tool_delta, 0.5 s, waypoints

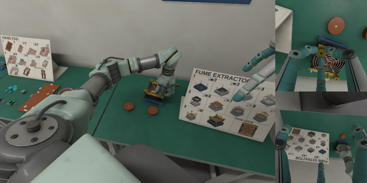R 304 212 217, 0 100 0, -79 0 62, 142, tips 0 -82 147, 71 41 147, -71 41 147. L 147 529 489, 0 100 0, -88 0 -47, 19, tips 0 18 146, 14 -9 146, -16 -9 146. Base. Head 38 46. Camera 645, 0 72 69, 100 0 0

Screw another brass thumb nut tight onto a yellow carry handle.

R500500500500500500500 L500500507500500500486t500492497i491507495m510506495 B500500500
